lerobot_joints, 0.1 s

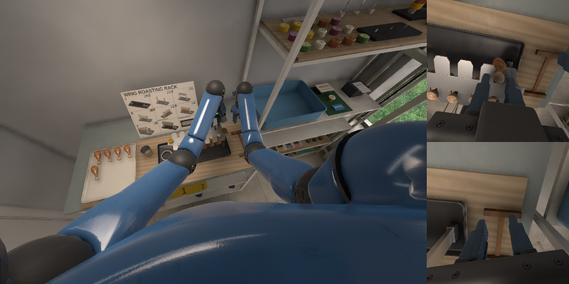R joints 9 31 79 0 -110 155, 602 -298 133, 0 0 -100, 27 -96 0, 36. L joints -37 45 67 0 -112 37, 551 -140 207, 0 0 -100, -1 -100 0, 28. Torso joints 765. Base. Head -14 60. Camera 95 -16 824, 48 -12 -87, -24 -97 0
{"right_j1.pos": 8.9, "right_j2.pos": 30.8, "right_j3.pos": 78.6, "right_j4.pos": -0.2, "right_j5.pos": -109.6, "right_j6.pos": 155.2, "right_grip.pos": 38, "left_j1.pos": -37.0, "left_j2.pos": 44.6, "left_j3.pos": 67.3, "left_j4.pos": 0.1, "left_j5.pos": -111.8, "left_j6.pos": 36.6, "left_grip.pos": 30, "t1.pos": 764.6, "forward.pos": 0.0, "left.pos": 0.0, "turn_left.pos": 0.0, "pan.pos": -14.0, "tilt.pos": 60.0}

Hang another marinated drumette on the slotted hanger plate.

{"right_j1.pos": 8.7, "right_j2.pos": 30.9, "right_j3.pos": 78.4, "right_j4.pos": -0.3, "right_j5.pos": -109.5, "right_j6.pos": 155.3, "right_grip.pos": 38, "left_j1.pos": -32.5, "left_j2.pos": 44.9, "left_j3.pos": 68.1, "left_j4.pos": 0.2, "left_j5.pos": -112.9, "left_j6.pos": 33.1, "left_grip.pos": 30, "t1.pos": 764.6, "forward.pos": 0.0, "left.pos": 0.0, "turn_left.pos": 0.0, "pan.pos": -14.0, "tilt.pos": 60.0}
